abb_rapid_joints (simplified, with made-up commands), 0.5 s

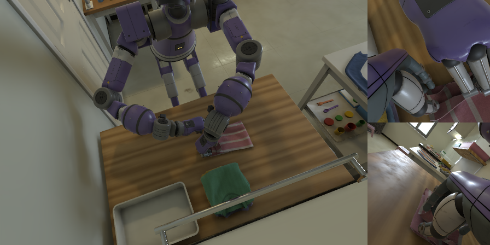R joints 83 47 -63 98 115 -50 -66, 489 -45 45, 5 41 -91, 0 91 41, 22, tips 15 28 125, 21 65 125, 4 65 126, -12 66 122. L joints 120 3 -98 56 99 -70 -37, 578 -45 45, 0 41 -91, -3 91 41, 22, tips 15 -28 125, 21 -65 126, 4 -65 125, -13 -66 122. Torso joints 328. Base. Camera 900 -180 872, -50 6 -86, 32 94 -11
T_ROB_R: MoveAbsJ [83.2,47.0,-62.6,97.9,114.8,-49.9,-65.6], v10, fine, tool0;
T_ROB_R: g_MoveTo 22.0;
T_ROB_R: Set_thumb [15.1,28.3,124.7];
T_ROB_R: Set_index [21.1,65.2,125.2];
T_ROB_R: Set_middle [4.3,65.3,125.6];
T_ROB_R: Set_ring [-12.2,66.1,121.9];
T_ROB_L: MoveAbsJ [119.8,2.9,-98.3,55.9,99.0,-70.5,-37.2], v10, fine, tool0;
T_ROB_L: g_MoveTo 21.9;
T_ROB_L: Set_thumb [14.8,-28.3,124.6];
T_ROB_L: Set_index [21.3,-65.0,125.8];
T_ROB_L: Set_middle [4.0,-65.4,125.2];
T_ROB_L: Set_ring [-12.8,-65.8,121.7];
Set_torso [327.8];
Set_base [0.0,0.0,0.0];

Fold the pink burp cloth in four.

T_ROB_R: MoveAbsJ [88.9,48.2,-64.6,101.9,109.4,-52.2,-55.8], v50, fine, tool0;
T_ROB_R: g_MoveTo 23.8;
T_ROB_R: Set_thumb [15.2,28.0,124.7];
T_ROB_R: Set_index [21.0,65.6,125.2];
T_ROB_R: Set_middle [4.3,65.8,125.6];
T_ROB_R: Set_ring [-12.1,65.4,121.9];
T_ROB_L: MoveAbsJ [120.4,6.0,-94.7,58.8,100.7,-69.7,-37.8], v50, fine, tool0;
T_ROB_L: g_MoveTo 23.7;
T_ROB_L: Set_thumb [14.8,-27.6,124.6];
T_ROB_L: Set_middle [4.0,-66.1,125.2];
T_ROB_L: Set_ring [-12.8,-65.8,121.6];
